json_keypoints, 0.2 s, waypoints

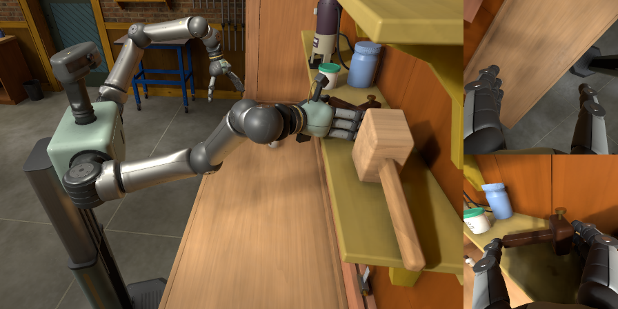R 736 -416 1685, 95 27 -14, 27 -96 -1, 115, tips 0 -75 144, 23 57 147, 0 58 147, -23 67 147. L 577 243 1462, 18 -21 -96, -95 -27 -12, 126, tips 0 76 145, 23 -74 147, 0 -74 147, -23 -74 147. Camera 352 -962 2009, 16 80 -58, 98 -21 -2
{"right": {"points": [622.2, -448.9, 1701.4, 717.8, -351.1, 1685.7, 755.0, -481.2, 1684.3], "thumb": [0.0, -75.3, 144.5], "index": [23.0, 56.9, 147.0], "middle": [0.0, 57.7, 146.7], "ring": [-23.0, 67.2, 146.6]}, "left": {"points": [555.9, 268.2, 1577.7, 507.3, 223.0, 1453.9, 646.9, 262.9, 1470.8], "thumb": [0.0, 75.7, 144.9], "index": [23.0, -74.1, 146.5], "middle": [0.0, -74.1, 146.5], "ring": [-23.0, -74.1, 146.5]}}

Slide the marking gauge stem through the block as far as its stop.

{"right": {"points": [622.7, -448.9, 1702.1, 721.4, -357.7, 1686.2, 753.6, -478.6, 1684.9], "thumb": [0.0, -60.7, 148.0], "index": [23.0, 56.4, 147.5], "middle": [0.0, 55.7, 147.3], "ring": [-23.0, 59.5, 148.1]}, "left": {"points": [555.8, 268.3, 1577.7, 507.4, 223.0, 1453.8, 646.9, 263.0, 1470.9]}}
